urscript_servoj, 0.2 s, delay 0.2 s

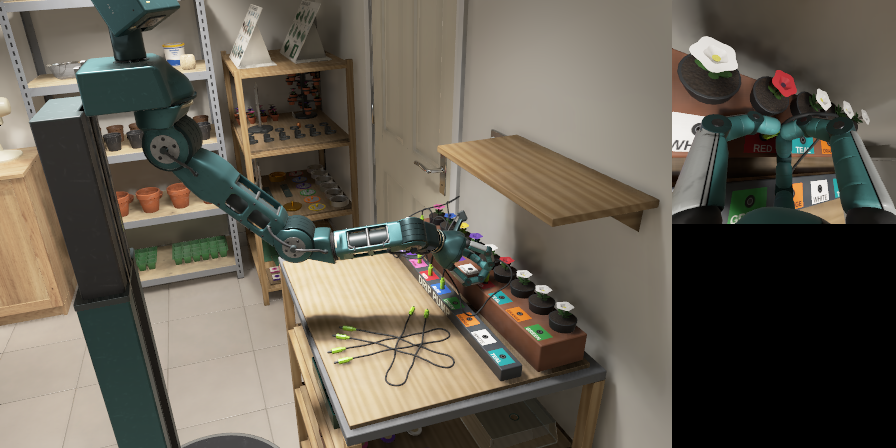R joints 19 39 59 44 -56 51, 762 -177 119, 78 -35 -52, -30 -94 17, 2, tips 0 -14 139, 4 2 135, -8 5 135. Torso joints 704. Base. Camera 115 -1185 808, 23 87 -43, 96 -28 -5
servoj([0.3281, 0.6892, 1.0275, 0.7668, -0.9754, 0.8917])
rq_move(252)
set_thumb([0.000, -0.014, 0.139])
set_index([0.004, 0.002, 0.135])
set_middle([-0.008, 0.005, 0.135])
set_torso([0.704])
set_base([0.000, 0.000, 0.0000])

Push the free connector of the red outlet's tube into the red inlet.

servoj([0.3307, 0.7109, 0.9886, 0.7531, -1.0040, 0.9258])
rq_move(255)
set_thumb([0.000, -0.005, 0.131])
set_index([-0.004, -0.003, 0.129])
set_middle([0.000, 0.000, 0.129])
